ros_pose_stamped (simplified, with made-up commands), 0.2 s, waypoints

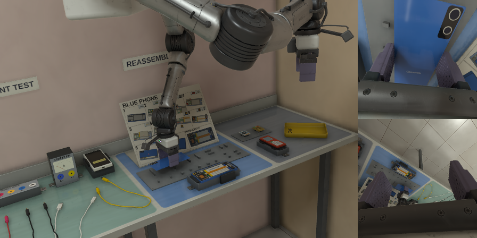R 508 3 442, 0 0 -100, 0 -100 0, 94. L 32 212 54, 0 0 -100, -69 73 0, 68. Camera 398 -1025 721, -23 90 -36, 97 20 -10
right_pose: {position: {x: 0.5083, y: 0.0029, z: 0.4424}, orientation: {x: 1.000, y: 0.000, z: 0.001, w: 0.000}}
right_gripper: {position: 0.0940}
left_pose: {position: {x: 0.0322, y: 0.2123, z: 0.0544}, orientation: {x: -0.370, y: 0.929, z: -0.001, w: 0.000}}
left_gripper: {position: 0.0681}

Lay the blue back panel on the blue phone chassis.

right_pose: {position: {x: 0.5085, y: 0.0027, z: 0.4425}, orientation: {x: 1.000, y: 0.000, z: 0.000, w: 0.000}}
left_pose: {position: {x: 0.0862, y: 0.1974, z: 0.0644}, orientation: {x: -0.366, y: 0.931, z: -0.001, w: 0.000}}
left_gripper: {position: 0.0633}
